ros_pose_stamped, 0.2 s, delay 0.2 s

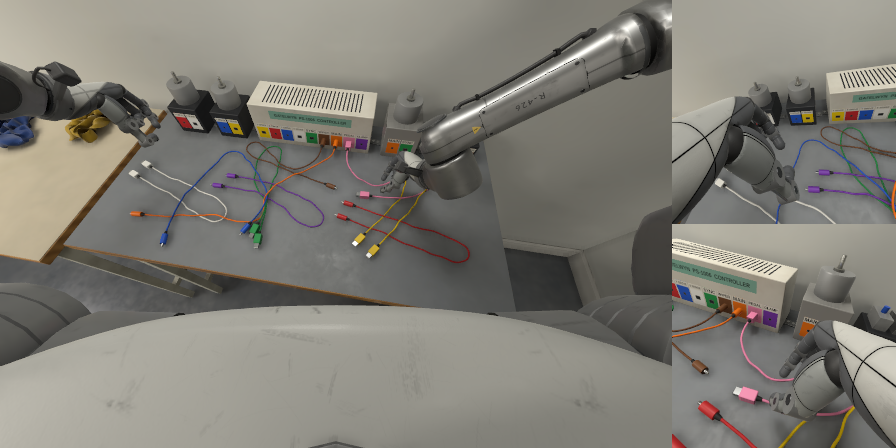R 513 -136 893, 7 41 -91, 98 -17 0, 13, tips 15 30 134, 16 71 135, 7 47 80, -11 44 71. L 529 396 1048, 9 -33 -94, -97 -26 0, 13, tips 16 -30 122, 18 -72 123, 7 -47 80, -11 -43 71. Base. Head 0 62. Camera 119 1 1391, 47 0 -88, 0 -100 0
right_pose: {position: {x: 0.5132, y: -0.1357, z: 0.8928}, orientation: {x: -0.748, y: -0.628, z: -0.162, w: 0.138}}
right_gripper: {position: 0.0129}
right_thumb: {thumb_x: 0.0152, thumb_y: 0.0300, thumb_z: 0.1339}
right_index: {index_x: 0.0164, index_y: 0.0711, index_z: 0.1351}
right_middle: {middle_x: 0.0071, middle_y: 0.0471, middle_z: 0.0797}
right_ring: {ring_x: -0.0107, ring_y: 0.0437, ring_z: 0.0708}
left_pose: {position: {x: 0.5291, y: 0.3960, z: 1.0477}, orientation: {x: 0.782, y: -0.598, z: 0.138, w: 0.106}}
left_gripper: {position: 0.0135}
left_thumb: {thumb_x: 0.0163, thumb_y: -0.0298, thumb_z: 0.1224}
left_index: {index_x: 0.0177, index_y: -0.0718, index_z: 0.1231}
left_middle: {middle_x: 0.0071, middle_y: -0.0472, middle_z: 0.0799}
left_ring: {ring_x: -0.0109, ring_y: -0.0434, ring_z: 0.0709}
base: {forward: 0.0000, left: 0.0000, turn_left: 0.000}
head: {pan: -0.001, tilt: 1.081}

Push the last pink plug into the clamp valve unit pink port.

right_pose: {position: {x: 0.5119, y: -0.1388, z: 0.8886}, orientation: {x: -0.744, y: -0.633, z: -0.161, w: 0.139}}
right_gripper: {position: 0.0124}
right_thumb: {thumb_x: 0.0153, thumb_y: 0.0300, thumb_z: 0.1339}
right_index: {index_x: 0.0164, index_y: 0.0704, index_z: 0.1344}
right_middle: {middle_x: 0.0069, middle_y: 0.0466, middle_z: 0.0794}
right_ring: {ring_x: -0.0113, ring_y: 0.0437, ring_z: 0.0706}
left_pose: {position: {x: 0.5293, y: 0.3970, z: 1.0470}, orientation: {x: 0.782, y: -0.598, z: 0.138, w: 0.106}}
left_gripper: {position: 0.0138}
left_thumb: {thumb_x: 0.0165, thumb_y: -0.0296, thumb_z: 0.1218}
left_index: {index_x: 0.0173, index_y: -0.0717, index_z: 0.1231}
left_middle: {middle_x: 0.0071, middle_y: -0.0473, middle_z: 0.0801}
left_ring: {ring_x: -0.0109, ring_y: -0.0434, ring_z: 0.0710}
base: {forward: 0.0002, left: 0.0000, turn_left: 0.000}
